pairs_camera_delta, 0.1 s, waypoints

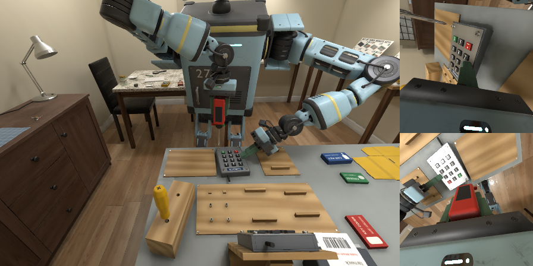R 76 -83 703, 4 84 54, -97 -10 23, 42. L 178 90 737, -76 58 30, 65 63 43, 0. Base. Camera 510, -3 -85 -53

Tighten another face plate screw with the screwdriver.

R: position x=-1 y=+0 z=+1 rotation rx=-0.4 ry=-0.4 rz=-0.2 grip=-10 | L: position x=+1 y=+6 z=+4 rotation rx=+0.3 ry=+0.3 rz=-0.8 grip=+1 | base forward=-1 left=+0 turn_left=+0.0
